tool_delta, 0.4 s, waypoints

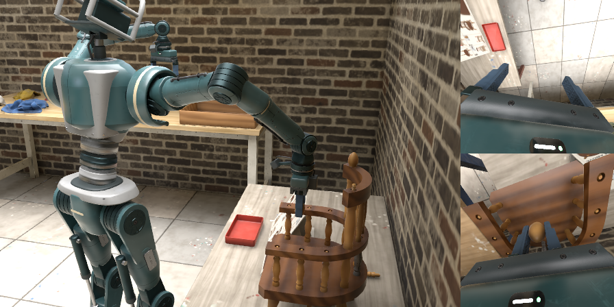R 208 578 1183, 0 100 -1, 31 1 95, 29. L -282 298 1895, 0 100 0, -83 0 56, 110. Base. Camera 965, 0 32 95, 100 0 0

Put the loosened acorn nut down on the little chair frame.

R503502611500499487471 L500500500 B500500500
